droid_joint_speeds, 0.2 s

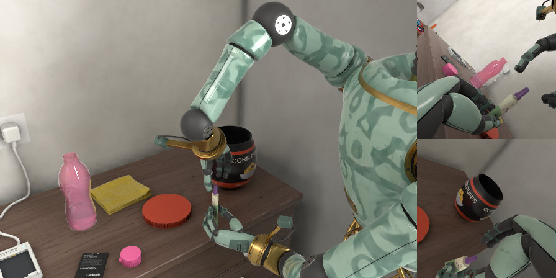R joints 127 -13 20 89 -33 -74 162, 356 -145 151, -1 -3 -100, -46 -89 3, 43, tips 13 10 104, 18 64 105, 4 68 105. L joints 37 -5 61 59 -67 73 50, 356 -142 71, 35 -92 17, -94 -35 5, 3, tips 12 -31 105, 18 -47 105, 3 -46 105. Torso joints 542. Camera 363 538 599, 1 -89 -46, -100 -1 0

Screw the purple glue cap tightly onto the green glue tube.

[0.39, -0.10, 0.20, 0.84, -0.81, 0.70, -0.40, 0.64, 0.000, 0.016, 0.000, 0.001, -0.004, 0.000, 0.000, -0.006, -0.001, 0.08, 0.06, -0.07, 0.01, -0.06, -0.11, 0.15, 1.00, 0.000, 0.000, 0.000, 0.000, 0.000, 0.000, 0.000, 0.000, 0.000, 0.005]
